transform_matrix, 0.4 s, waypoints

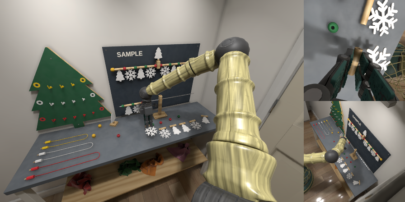R 622 -463 78, -17 6 -98, -92 36 18, 15. Base. Head -41 31. Camera 119 -61 653, 65 -56 -51, -65 -76 0
matrix: -0.363 -0.916 -0.169 0.622 -0.932 0.358 0.059 -0.463 0.007 0.179 -0.984 0.078; gripper: 0.015
base: 0.000 0.000 0.000
head: -0.713 0.534

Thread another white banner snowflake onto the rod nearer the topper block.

matrix: -0.373 -0.921 0.115 0.688 -0.928 0.369 -0.055 -0.402 0.008 -0.127 -0.992 0.118; gripper: 0.009
head: -0.711 0.534
